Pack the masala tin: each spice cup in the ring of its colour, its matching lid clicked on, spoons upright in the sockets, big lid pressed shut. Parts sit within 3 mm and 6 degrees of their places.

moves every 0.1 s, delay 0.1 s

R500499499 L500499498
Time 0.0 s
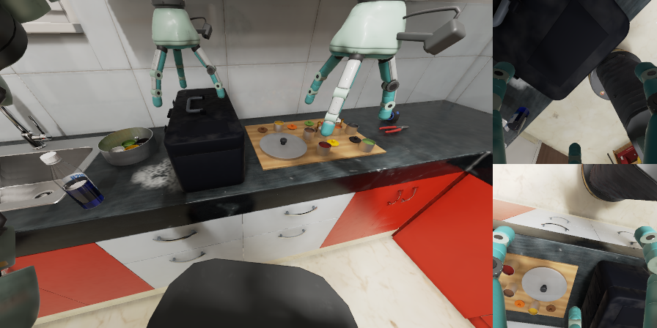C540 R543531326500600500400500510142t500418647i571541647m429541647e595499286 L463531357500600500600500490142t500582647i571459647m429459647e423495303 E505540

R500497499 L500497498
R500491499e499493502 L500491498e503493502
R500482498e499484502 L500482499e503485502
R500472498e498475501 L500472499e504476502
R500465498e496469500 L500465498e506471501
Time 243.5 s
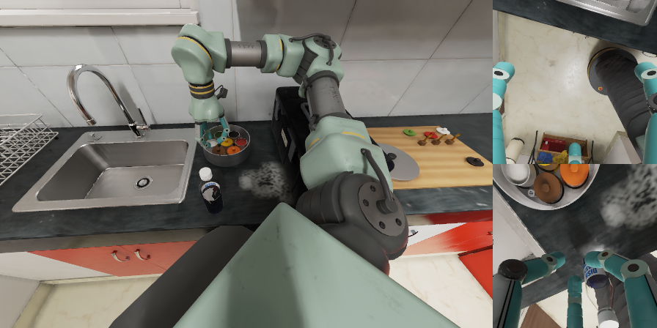C548 R470581348500600501555501416028t500478647i519511646m481511647e539531362 L375528278500600500567500574142t500582647i571459647m429459647e394492214 E452548

R482460460
R488471472
R494483483
hold
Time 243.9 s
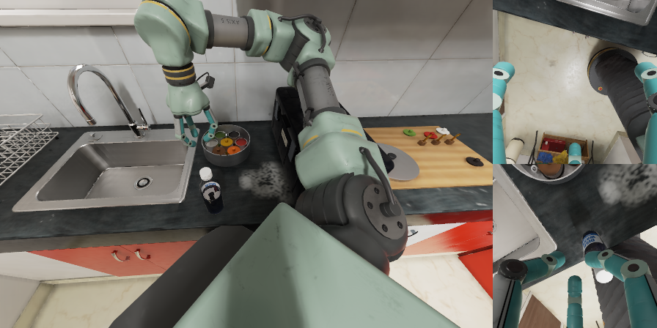C548 R465571338500600501555501416028t500478647i519511646m481511647e531524360 L375528278500600500567500574142t500582647i571459647m429459647e394492214 E452548

hold
hold
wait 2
B499499500
B496497500
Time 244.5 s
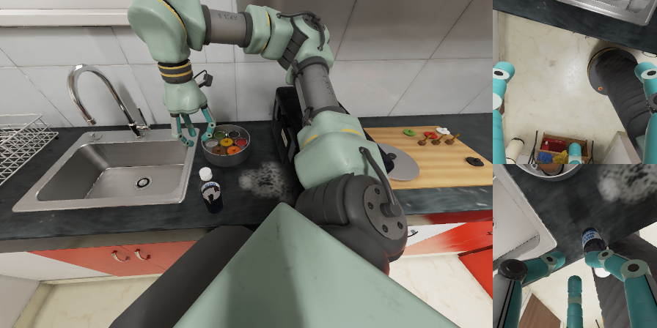C548 R465570337500600500555500416028t500478647i519511646m481511647e531524360 L375528278500600500567500574142t500582647i571459647m429459647e394492214 E452548

B492493500
B488489500
B483486500
B479482499
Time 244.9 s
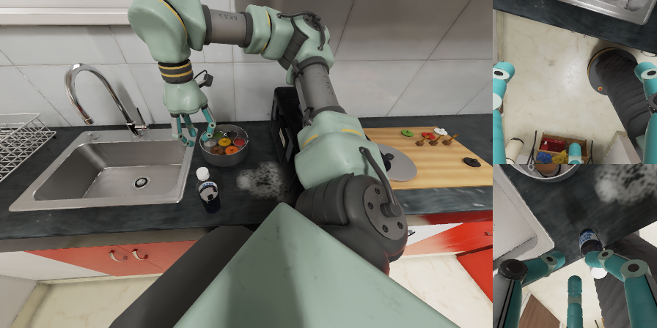C548 R466570337500600500555500416028t500478647i519511646m481511647e533524360 L375528278500600500567500574142t500582647i571459647m429459647e396492213 E452548

B475479499
B471475499
R501499500 B467472500
B464469500
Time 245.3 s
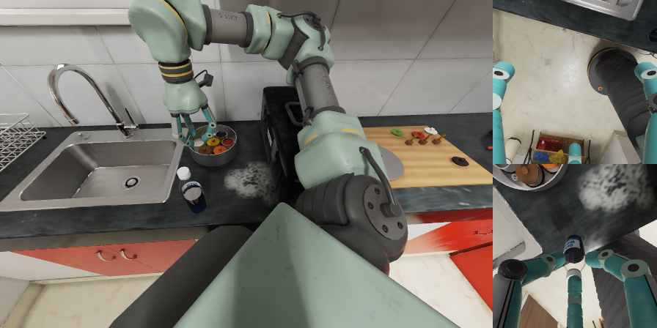C548 R465570337500600500555500416028t500478647i519511646m481511647e534524360 L375528278500600500567500574142t500582647i571459647m429459647e397492213 E452548

B461467499
B457464499
B454461499
B452459499
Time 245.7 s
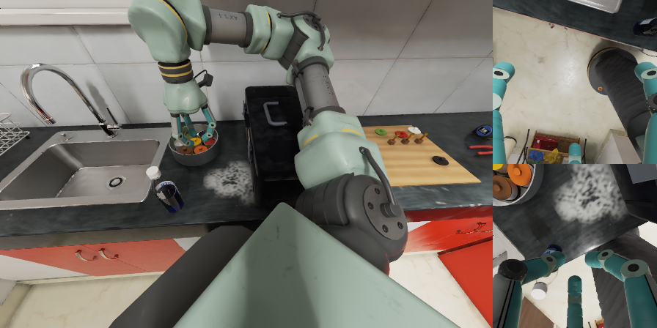C548 R465570337500600500555500416028t500478647i519511646m481511647e535524360 L375528278500600500567500574142t500582647i571459647m429459647e398492213 E452548

B450457499
B447456499
B446454499
B444453498
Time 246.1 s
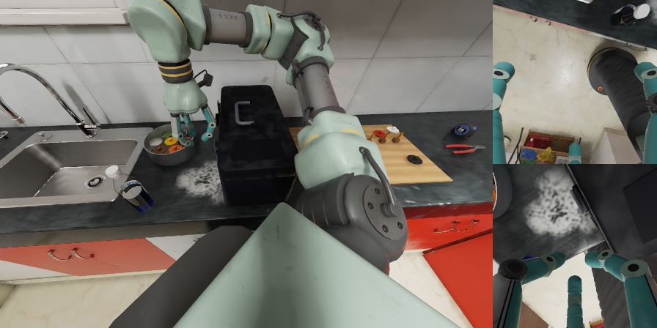C548 R465570337500600500555500416028t500478647i519511646m481511647e535524360 L375528278500600500567500574142t500582647i571459647m429459647e398492213 E452548

B443452499
B442451499
B443450499
B442451498
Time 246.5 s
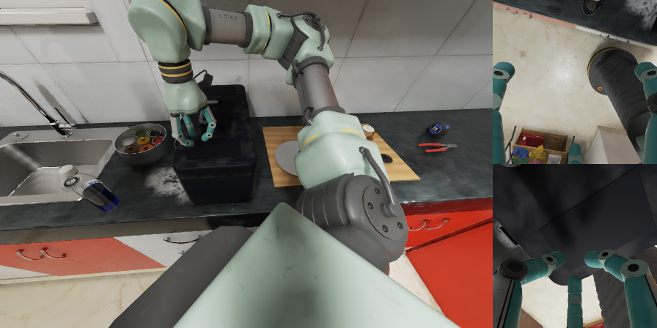C548 R465570337500600500555500416028t500478647i519511646m481511647e535524360 L375528278500600500567500574142t500582647i571459647m429459647e398492214 E452548

B442451499
B443452499
B444452499
B445453498
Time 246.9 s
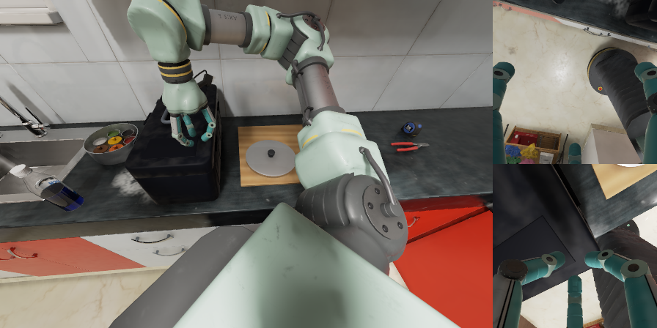C548 R465570337500600500555500416028t500478647i519511646m481511647e534524360 L375528278500600500567500574142t500582647i571459647m429459647e398492214 E452548

B446454499
B448456499
B451458499
B454461499
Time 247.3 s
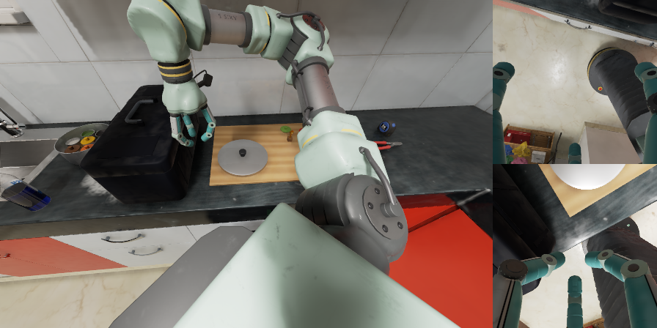C548 R465570338500600500555500416028t500478647i519511646m481511647e533524360 L375528278500600500567500574142t500582647i571459647m429459647e397492214 E452548

B456463499
B458465499
B462467499
B465470499
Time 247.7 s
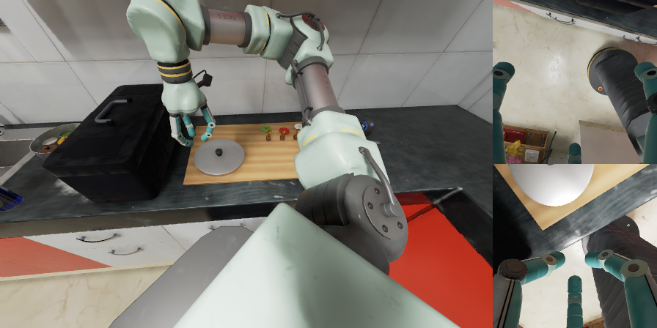C548 R465570338500600500555500416028t500478647i519511646m481511647e532524360 L374528278500600500567500574142t500582647i571459647m429459647e396492214 E452548

B469474500
B473477500
B477480500
B481484499
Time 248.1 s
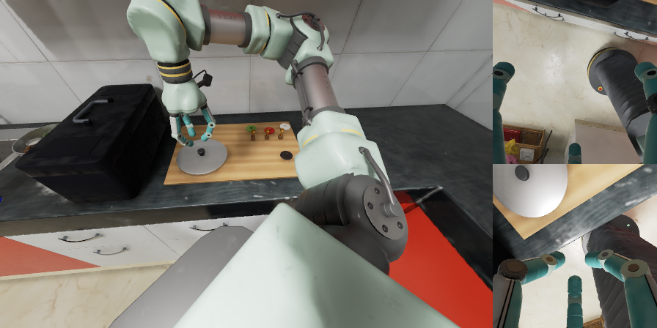C548 R464570338500600500555500416028t500478647i519511646m481511647e531524360 L374528278500600500567500574142t500582647i571459647m429459647e395492214 E452548

B485488499
B489491500
B494494500
hold
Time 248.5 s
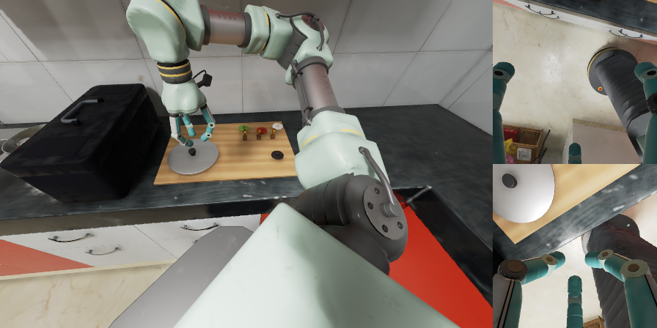C548 R464570338500600500555500416028t500478647i519511646m481511647e530524360 L374528278500600500567500574142t500582647i571459647m429459647e393492214 E452548

hold
hold
hold
hold
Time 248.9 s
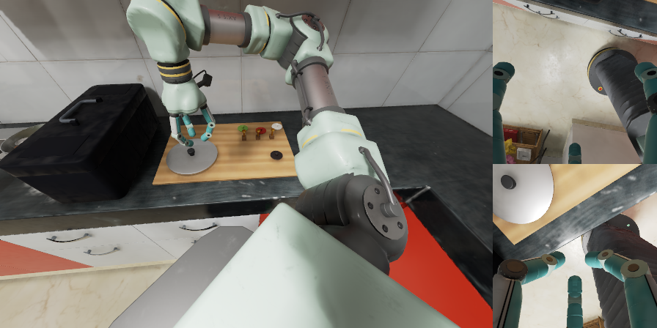C548 R465570338500600500555500416028t500478647i519511646m481511647e531524360 L375528278500600500567500574142t500582647i571459647m429459647e394492214 E452548

hold
hold
hold
hold
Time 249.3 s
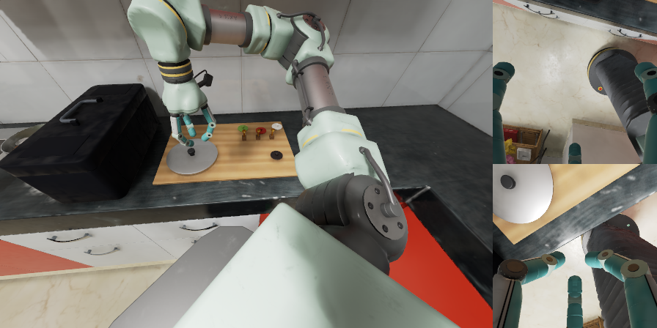C548 R465570337500600500555500416028t500478647i519511646m481511647e530524360 L375528278500600500567500574142t500582647i571459647m429459647e394492214 E452548

hold
hold
hold
R512505506
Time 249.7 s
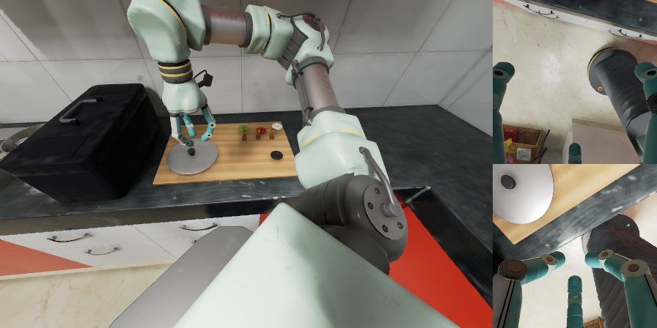C548 R465570337500600500555500416028t500478647i519511646m481511647e530524360 L375528278500600500567500574142t500582647i571459647m429459647e394492214 E452548

R523511514
R539520524
R549526530
R556529534500499500500
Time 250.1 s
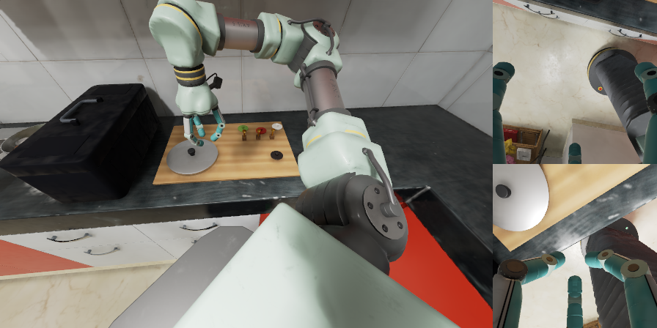C548 R474575344500600500555500416028t500478647i519511646m481511647e542528361 L375528278500600500567500574142t500582647i571459647m429459647e394492214 E452548

R559531536
R560531536
R560532536
R560531536
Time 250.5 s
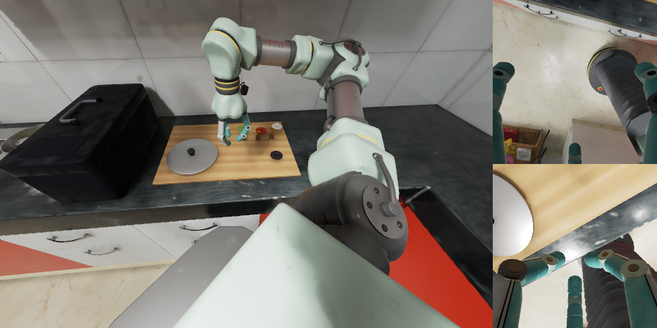C548 R492585355499600500556500417028t500478647i519511646m481511647e562537358 L375528278500600500567500574142t500582647i571459647m429459647e394492214 E452548

R560531536
R560531537501499499500
R560532537
R560532537
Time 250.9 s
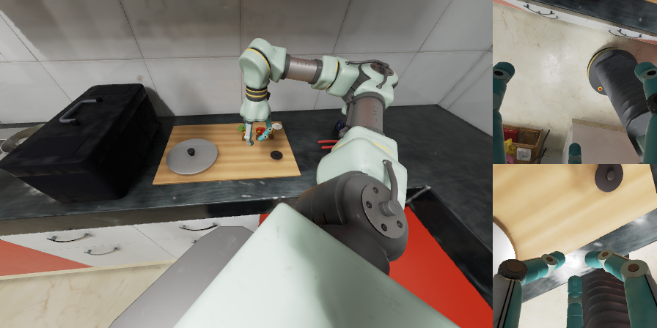C548 R510595367500600500556500417028t500478647i519511646m481511647e579546352 L375528278500600500567500574142t500582647i571459647m429459647e394492214 E452548

R559533536
R556536534
R550540530500499500500
R537540521
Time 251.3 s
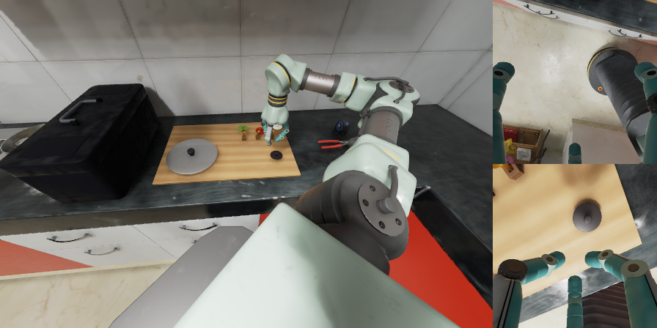C548 R528607378500600500557500418028t500478647i519511646m481511647e589552344 L374528278500600500567500574142t500582647i571459647m429459647e393492214 E452548

R523537512
R511525505
hold
hold
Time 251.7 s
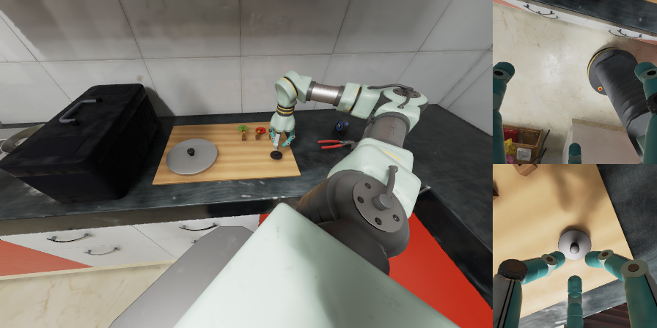C548 R533617382500600499557500418028t500478647i519511646m481511647e592554342 L374528278500600500567500574142t500582647i571459647m429459647e393492214 E452548

hold
hold
hold
R500507498i499500500
R499515498
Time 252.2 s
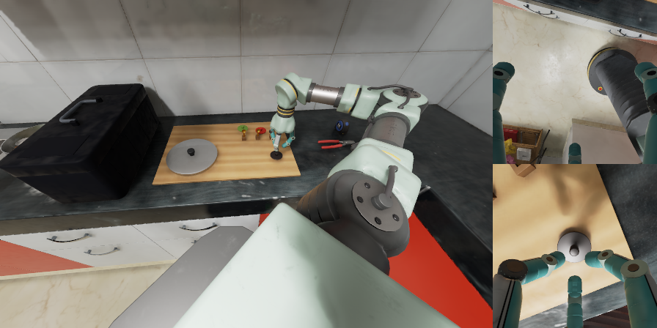C548 R533617382500600500557500418028t500478647i519511646m481511647e592554342 L374528278500600500567500574142t500582647i571459647m429459647e393492214 E452548

R499522498
R499525498
R500522498
R500518499
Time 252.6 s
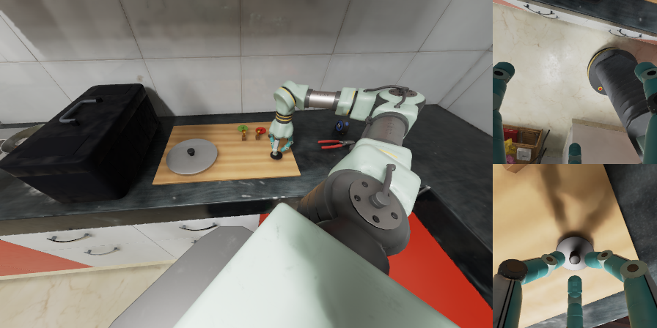C548 R533625382500600499557500418027t500478647i518511646m481511647e591554343 L374528278500600500567500574142t500582647i571459647m429459647e393492214 E452548

R500511499
hold
hold
hold
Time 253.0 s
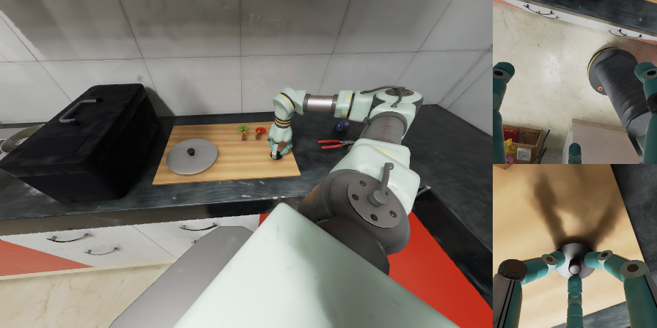C548 R533628382500600500557500418027t500478647i518511646m481511647e591554343 L374528278500600500567500574142t500582647i571459647m429459647e393492214 E452548

hold
Rt500506500i496497500m504498500
hold
Rt500506500i496497500m504497500
Rt500505500i496497500m504497500
Rt500501500i499500500m501499500
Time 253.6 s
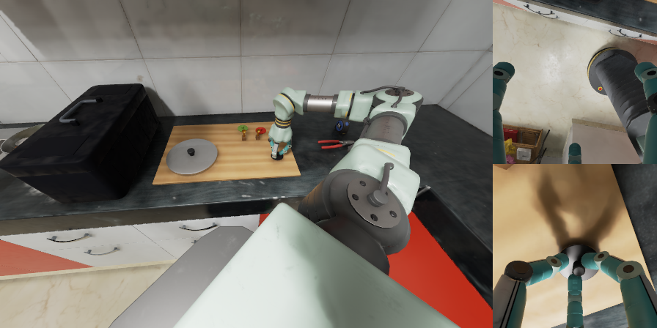C548 R533628382500600500557500418017t500484647i515509647m485509647e591554343 L374528278500600500567500574142t500582647i571459647m429459647e394492214 E452548

Rt500508496i490494495m510494495
Rt500514492i482490488m518490488
Rt500514492i481490488m519490488
Rt500510495i483492490m517492490
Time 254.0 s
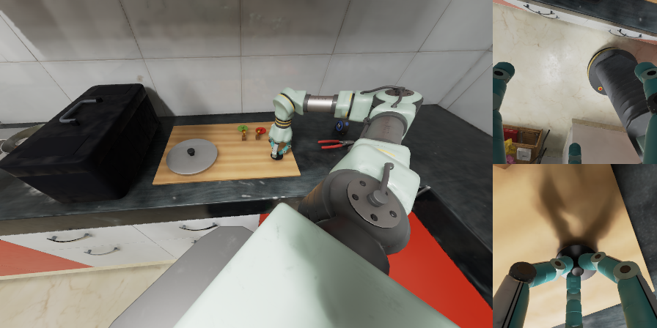C548 R533628382500600500557500418009t500490644i513505645m487505645e591554343 L374528278500600500567500574142t500582647i571459647m429459647e393492214 E452548

Rt500509495m517493490
R500490498i482492489m518492489
R500476498m518493490
R500458498i482493490
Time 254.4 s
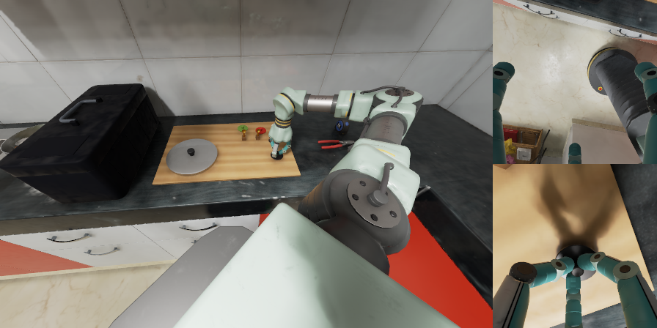C548 R533626382500600500557500418009t500490644i512505645m487505645e591554343 L374528278500600500567500574142t500582647i571459647m429459647e393492214 E452548

R499441498
R490435493
R475438484
R460448474
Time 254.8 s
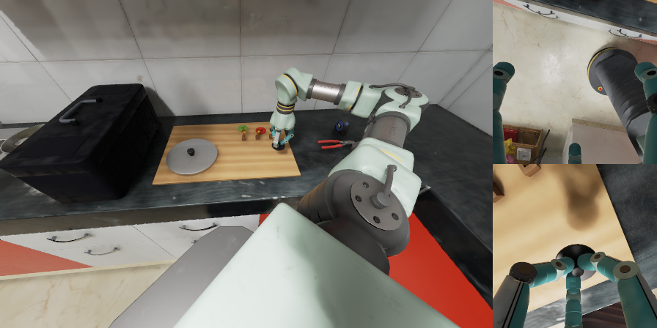C548 R530608380499600500557500418009t500490644i512505645m487505645e591553343 L374528278500600500567500574142t500582647i571459647m429459647e393492214 E452548

R448457468500501499500
R442464464e462478526 Le500501504
R439467462
R439468461
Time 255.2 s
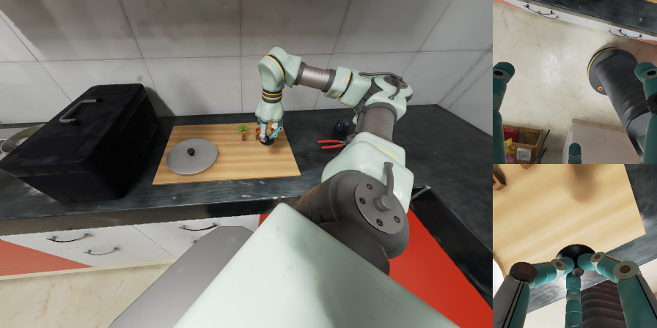C548 R514596371500600500557500418009t500490644i512505645m487505645e581547350 L374528278500600500567500574142t500582647i571459647m429459647e394492214 E452548

R439469461
R438470460
R438470461
R438470461
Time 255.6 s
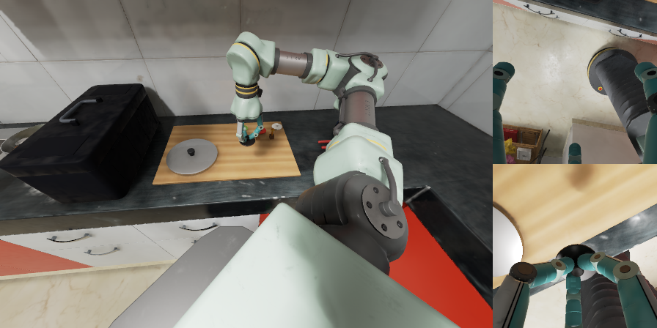C548 R494587359501600500556500417009t500490644i512505645m487505645e564539358 L375528278500600500567500574142t500582647i571459647m429459647e394492214 E452548

R438470461e434473513
R438470461500501501500e430472508
R437469460
R438469460
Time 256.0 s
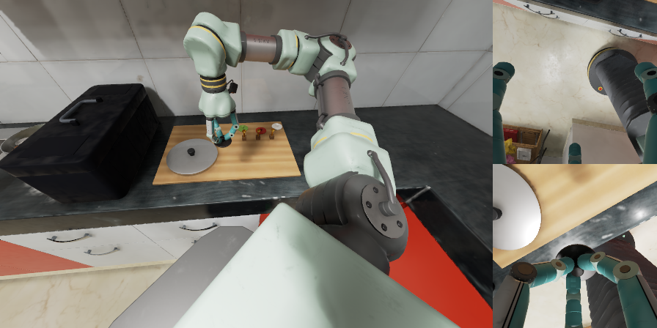C548 R475578348500600500556500417009t500490644i512505645m487505645e543530361 L375528278500600500567500574142t500582647i571459647m429459647e394492214 E452548

R438470460
R444473464
R453477470
R467483479
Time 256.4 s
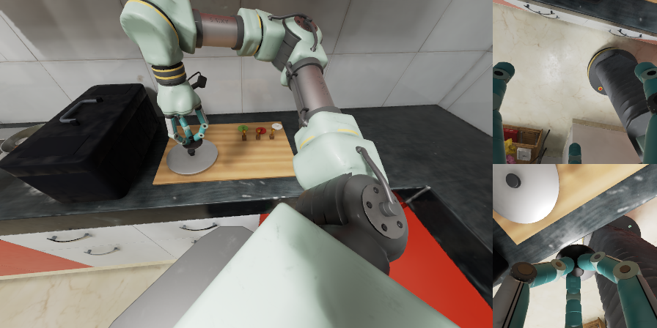C548 R457570337500600500556500417009t500490644i512505645m487505645e523523359 L375528278500600500567500574142t500582647i571459647m429459647e394492214 E452548

R482490487
hold
hold
Ri482494490m518494490
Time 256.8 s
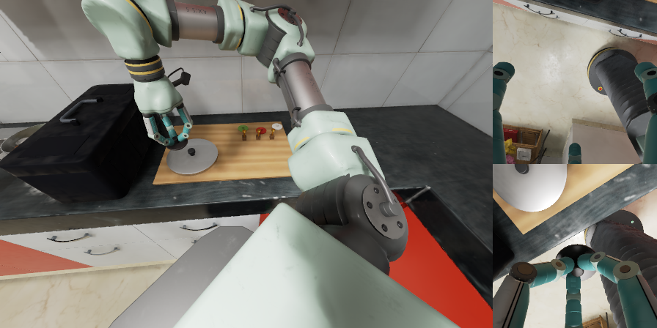C548 R453568334500600500556500417009t500490644i512505645m487505645e518521358 L375528278500600500567500574142t500582647i571459647m429459647e394492214 E452548

hold
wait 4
R501499500
hold
hold
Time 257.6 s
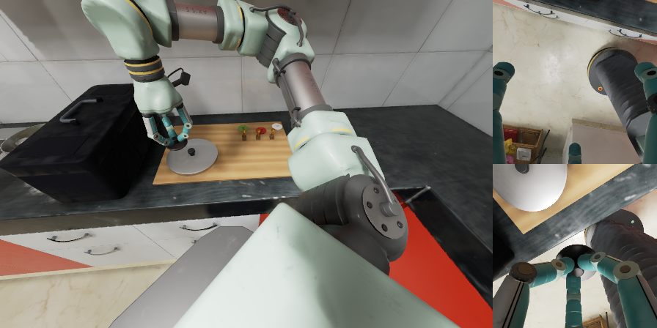C548 R453568334500600500556500417009t500491644i512506645m487505645e518521358 L375528278500600500567500574142t500582647i571459647m429459647e394492214 E452548

hold
hold
Ri481494489m519494489 B501501500
B504503500
B508506500
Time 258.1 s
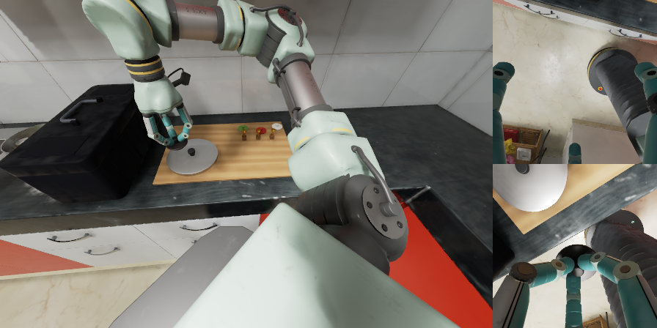C548 R452568334500600500556500417009t500491644i512506645m487505645e517521358 L375528278500600500567500574142t500582647i571459647m429459647e393492214 E452548

B512510500
B516514500
B521517501
B525520501
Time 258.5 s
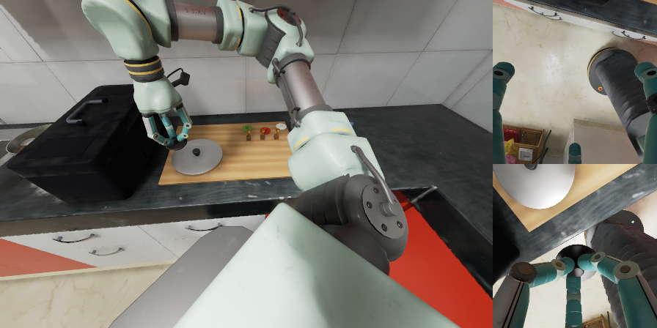C548 R452568334500600500556500417009t500491644i512506645m487505645e516521358 L374528278500600500567500574142t500582647i571459647m429459647e393492214 E452548

B528523501
B531526500
B535529500
B539531501
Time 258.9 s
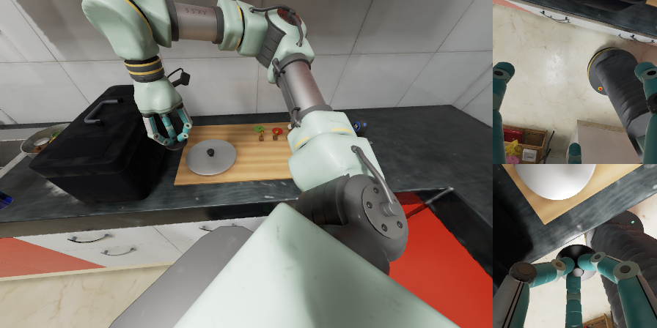C548 R452568334500600500556500417009t500491644i512506645m487505645e517521358 L375528278500600500567500574142t500582647i571459647m429459647e393492214 E452548

B542534501
B545536501
B547539501
B549541501
